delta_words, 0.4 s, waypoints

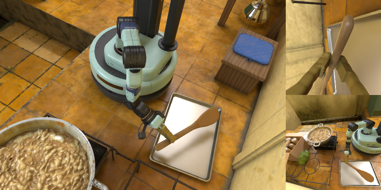R 180 816 349, 73 51 -45, -30 83 47, 11. Camera 924, 6 82 56, 100 -8 0

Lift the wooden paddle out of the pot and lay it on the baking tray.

R right 15 down 46 away 10 tipaway 1 ccw 5 tipleft 1 close 11
